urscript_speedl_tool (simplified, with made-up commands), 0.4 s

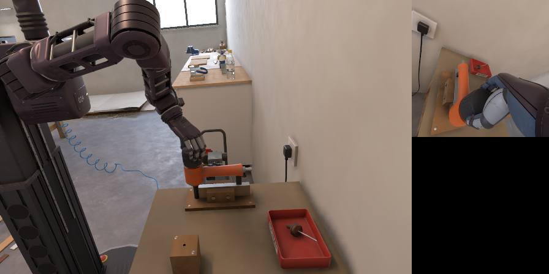R -68 350 659, 0 100 0, 79 1 -61, 49, tips 12 7 104, 18 67 105, 3 69 105, -11 64 102, -23 63 91. Base. Camera 524, -4 41 91, 100 9 0

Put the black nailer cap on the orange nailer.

speedl(in_tool([-0.004, 0.005, 0.000, -0.01, 0.00, 1.16]), a=5)
rq_move(149)
set_thumb([0.000, 0.000, 0.000])
set_index([0.000, 0.000, 0.000])
set_middle([0.000, 0.000, 0.000])
set_ring([0.000, 0.000, 0.000])
set_little([0.000, 0.000, 0.000])
set_base([0.000, 0.000, 0.000])
